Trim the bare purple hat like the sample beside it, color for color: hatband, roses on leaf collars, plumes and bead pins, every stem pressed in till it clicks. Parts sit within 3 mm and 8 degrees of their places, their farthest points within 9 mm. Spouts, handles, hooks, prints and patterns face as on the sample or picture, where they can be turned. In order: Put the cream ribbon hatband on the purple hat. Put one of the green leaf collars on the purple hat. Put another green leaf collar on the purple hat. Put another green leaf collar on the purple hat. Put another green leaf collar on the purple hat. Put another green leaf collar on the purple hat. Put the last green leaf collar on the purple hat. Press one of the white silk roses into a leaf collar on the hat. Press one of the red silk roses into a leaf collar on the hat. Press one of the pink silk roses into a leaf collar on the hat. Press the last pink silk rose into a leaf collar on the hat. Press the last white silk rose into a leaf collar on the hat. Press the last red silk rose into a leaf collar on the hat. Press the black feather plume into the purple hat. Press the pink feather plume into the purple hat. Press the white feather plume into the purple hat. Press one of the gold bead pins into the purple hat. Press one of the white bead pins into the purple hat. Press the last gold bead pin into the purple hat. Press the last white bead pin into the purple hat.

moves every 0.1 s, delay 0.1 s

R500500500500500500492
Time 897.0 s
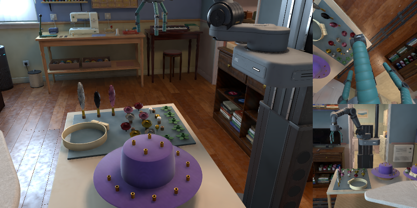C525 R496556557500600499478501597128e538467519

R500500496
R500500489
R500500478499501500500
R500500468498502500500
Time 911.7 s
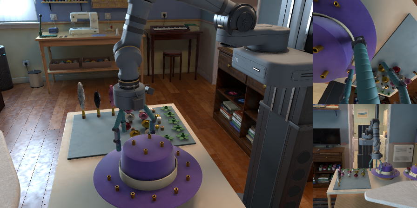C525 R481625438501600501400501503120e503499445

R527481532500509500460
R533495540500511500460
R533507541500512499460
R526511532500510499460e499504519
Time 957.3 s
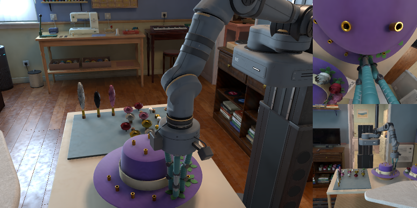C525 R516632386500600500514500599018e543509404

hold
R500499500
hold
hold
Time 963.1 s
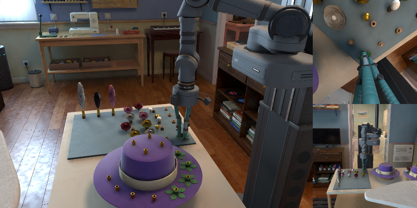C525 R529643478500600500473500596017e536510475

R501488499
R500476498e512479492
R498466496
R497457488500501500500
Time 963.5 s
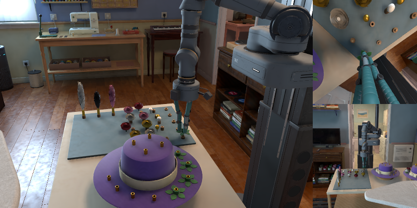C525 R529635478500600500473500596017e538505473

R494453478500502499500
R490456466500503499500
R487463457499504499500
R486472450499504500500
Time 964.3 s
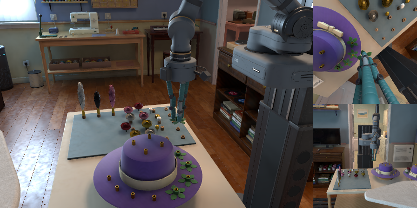C525 R519607443501600501483500599017e549482445

R484487444499504500500
R483487444499504501500
R483488444499505501500
R484488444499505500500
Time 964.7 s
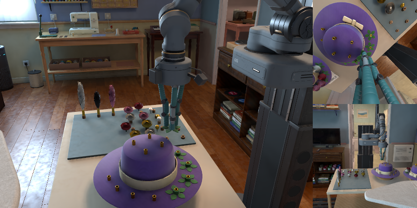C525 R512601419501600501490499599017e550482430

R483489444499505500500
R483496445499505500500
R484504448499504501500e492523473
R487512458499503501500
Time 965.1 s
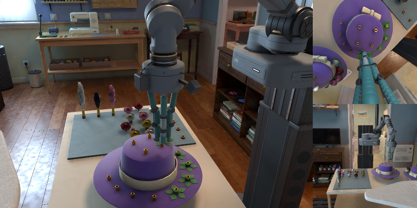C525 R505598395502600501498499600017e547487418

R491518469499502501500
R493523478498502501500
R494526485
R495528490499501500500
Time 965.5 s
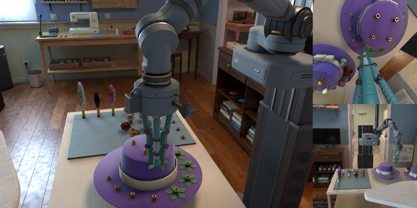C525 R502606382501600501501499600017e543498409

R497529493
R498530495
R499529497
R499522499
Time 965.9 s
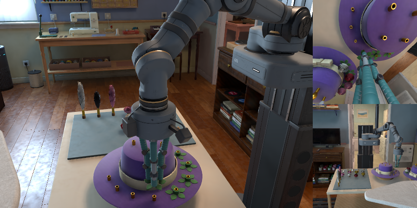C525 R501619379502600501502499600017e539508405

R500515500
R500507500
hold
hold
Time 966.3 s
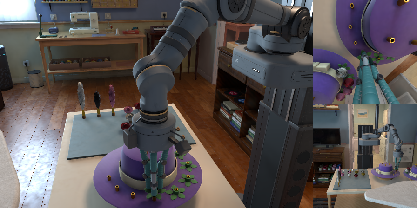C525 R501625379501600500502500600017e537513404

R500503501500500501500
R499507501500499501500
R500509500
R499509499
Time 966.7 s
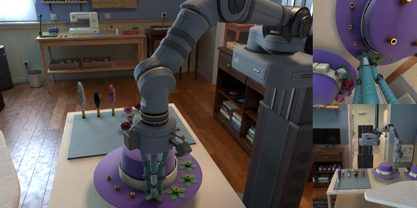C525 R501627379500600500501500600017e538513404

R500510500
R500509500
R500508500
R500508500
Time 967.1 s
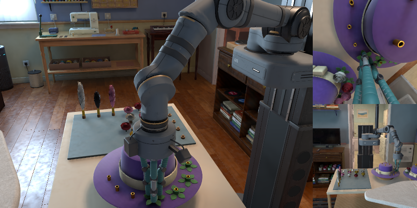C525 R501631379500600500501500600017e537516403

hold
hold
hold
R500501500
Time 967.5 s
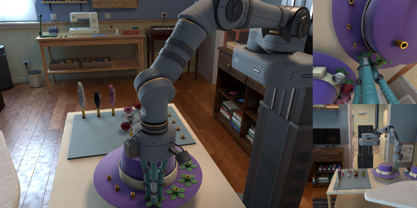C525 R501632379500600500501500600017e536518403

R500500500500500500511
hold
hold
R500499500
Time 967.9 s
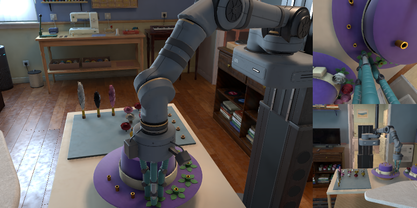C525 R501632379500600500501500600026e536518403

hold
hold
hold
R500495500
R500488500
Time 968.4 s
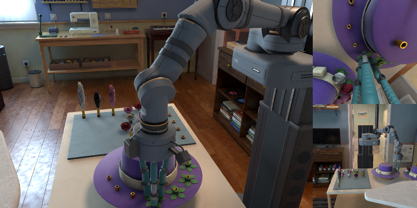C525 R501632379500600500501500600028e536517403

R500476502
R500466504e510476507
R500456509500499500500
R500451517
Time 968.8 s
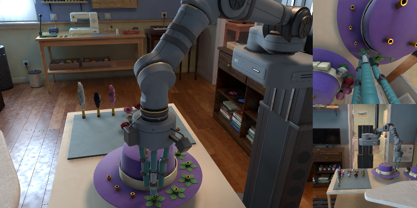C525 R500622380500600500501500600028e539510405

R499455531501498499500
R498463542501497499522
R497477551501497499500
R498489557501496499500
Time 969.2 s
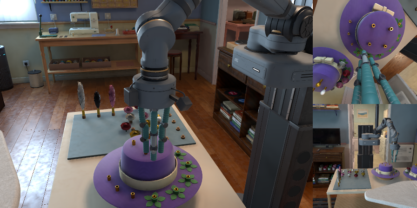C525 R500603392500600499498501600028e543494414

R497499560501496499500
R497505559501496499500
R497508559501496499500e494498531
R498508559501496500500
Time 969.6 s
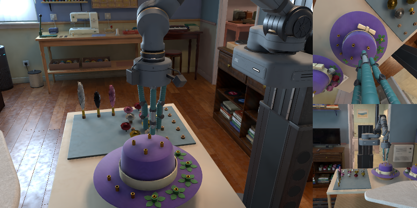C525 R499601417500600499492501600030e541487428

R498507558501496500500
R497506558501496500500
R497509559501496499500
R498511558501497499500
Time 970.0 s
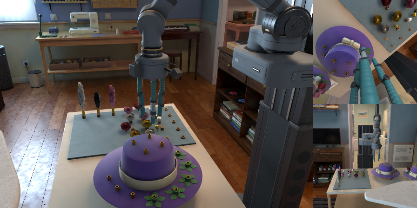C525 R497604442500600499485501599050e538486443

R498515552500497500500
R498518544500497500500
R498520534501498500500
R498521526501498500500
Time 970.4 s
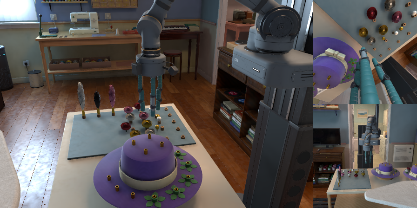C525 R496610465501600499480501598050e531489458

R499523519
R499525514
R499528509
R500528505e493523504
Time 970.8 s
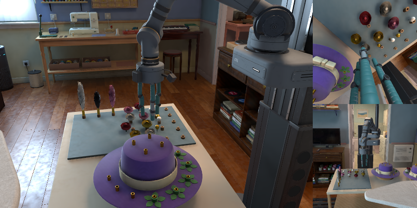C525 R496621474501600499478501598050e525496465

R500521502e497518501
R500514500
R500507500
R500502500500499500500
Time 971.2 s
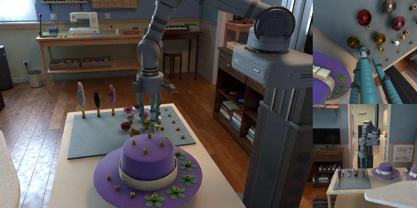C525 R496630476501600499479501598050e523504467

hold
hold
R500504500
R499510500
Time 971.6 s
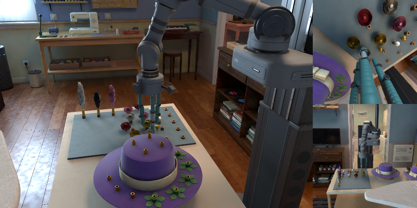C525 R496631476501600499478501598050e523505467

R499517500
R499521501
R500518500
R500512500
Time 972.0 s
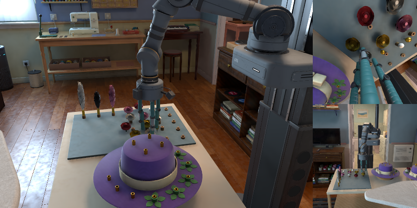C525 R496638476501600499478501597050e520510468

R500507500
hold
R500501500
R500500500500500501482
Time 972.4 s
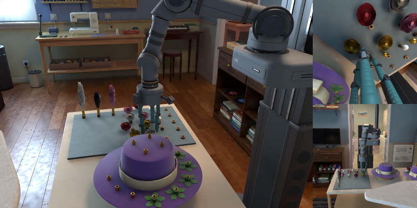C525 R496641476501600499478501598050e519513468

R500500500
hold
hold
hold
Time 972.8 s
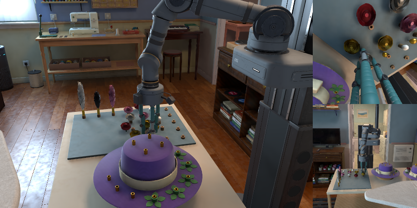C525 R496641476500600500478500598042e519513468

hold
hold
hold
R500496500
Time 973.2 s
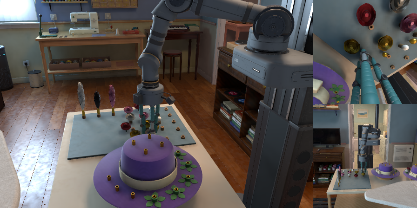C525 R496641476500600499478501598038e519513468

R501490499500500500490
R503484492500499500500
R505479483500497499500
R508476470501494499500
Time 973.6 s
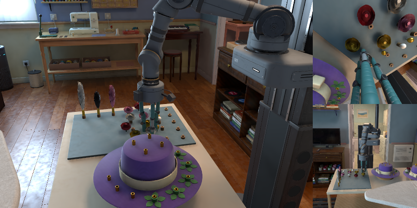C525 R496637475500600499477501597038e521510467

R511475460500492500500
R514476455500491500500
R514476454500491499500e520480466
R512478457500491499500e519482469
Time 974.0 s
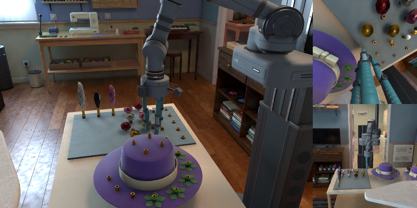C525 R501626459500600500467500594037e528499454

R511482462499492499500e516485475
R509490470499494499500e512491481
R507497477499495500500e508497486
R503504487e503504492
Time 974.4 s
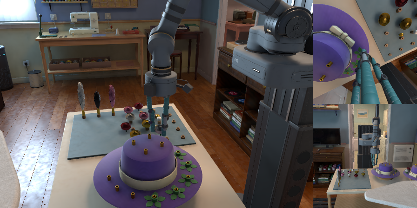C525 R506619442501600500456500590037e535493442

R500508496e499507498
R500506501500500500500e497506500
hold
hold
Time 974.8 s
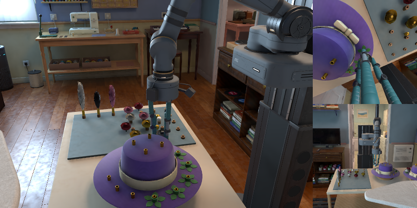C525 R507621439501600500454501589037e536495440

R500500500
R500501500
R500504500500500500504
R500507500
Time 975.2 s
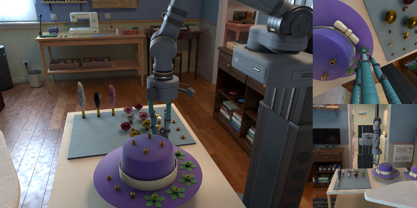C525 R507621439500600500453500589037e536495440

R499508500
R499509500
R500508500
R500507500
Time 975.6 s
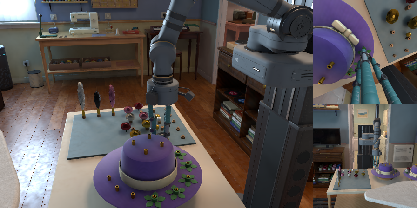C525 R507624439501600500453500588037e534498440

R500508500
R500508500
R500508500
R500508500
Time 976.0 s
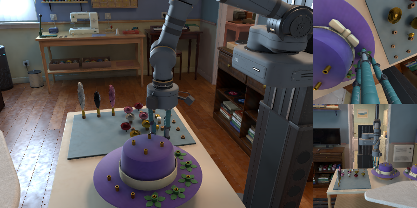C525 R507628439501600500453500589037e533501440

R500509500
R500512500501500499500
hold
hold
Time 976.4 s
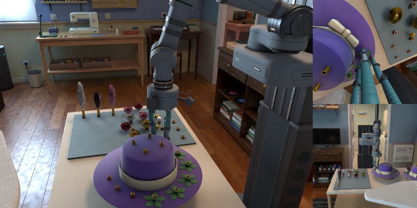C525 R507628439500600500454500589037e532501440

R500506500
R500501500500500499513
R500500500
hold
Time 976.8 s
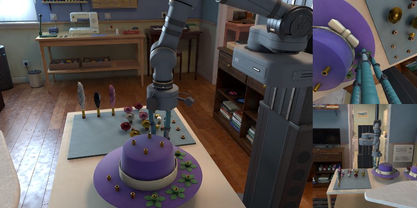C525 R507628439500600500454500589037e532501440

hold
hold
hold
hold
hold
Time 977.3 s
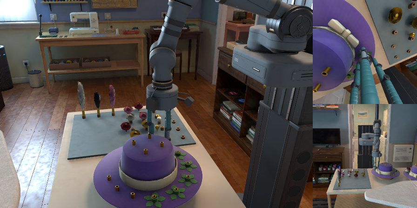C525 R506628439501600500454500589050e532501440

R500494500
R500487501
R498478504
R493471510
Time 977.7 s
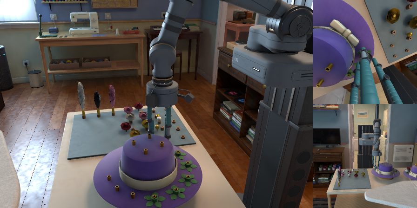C525 R506624439501600500454500589050e533499440

R484474524500502500500
R474484538500504500500
R467496546500504500500
R466506547500504500500
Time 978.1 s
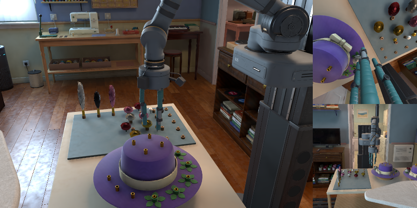C525 R498615452500600500457500590050e532492447

R467512547500504500500
R468514547500504500500e475524532
R468516546500504500500
R470516543500503501500
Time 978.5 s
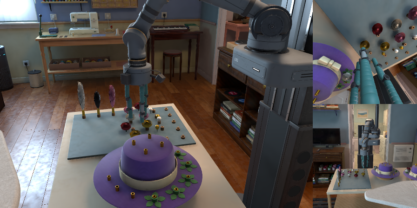C525 R483620472502600500462501593050e521499461

R474514538500503501500
R478512531500503501500
R482512525
R485513520501502501500
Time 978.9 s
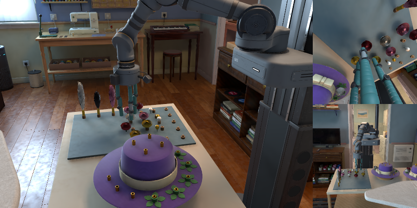C525 R472626488502600499467501594050e511509473

R492513511
R497512503
R500507500500500501500
hold
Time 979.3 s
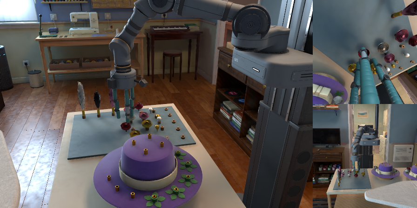C525 R469632492502600500468501595050e507515478

R500500500500500501500
R500500500
hold
hold
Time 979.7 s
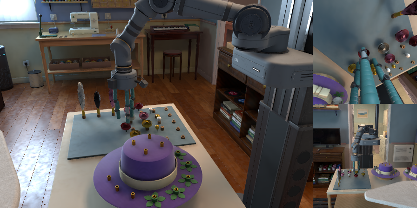C525 R469632492500600500468500595050e507515478

R499504499
R499510498
R499517498
R499521499
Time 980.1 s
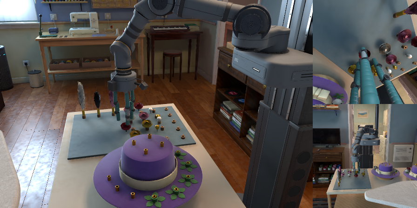C525 R469635491501600500468501595050e507517478

R499518500
R499512500
R500506500
R501503500
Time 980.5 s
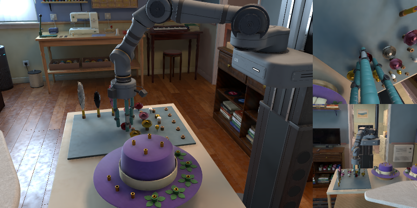C525 R469642491501600500468501595050e505523478

hold
hold
R500500500500500500482
hold
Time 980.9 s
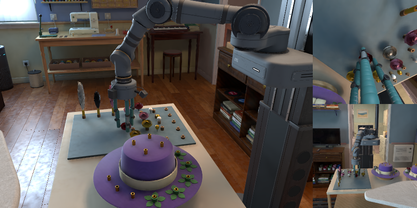C525 R469642491500600500468500595050e505523478

hold
hold
hold
hold
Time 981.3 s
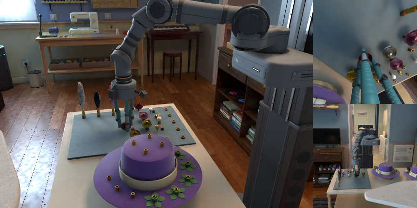C525 R469642491500600500468500595040e505523478

hold
R500500500500500500490
hold
hold
hold
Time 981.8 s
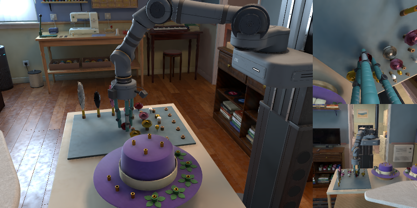C525 R469642491500600500468500595038e505523478

hold
R500495500
R501487500
R504476496
R508467489
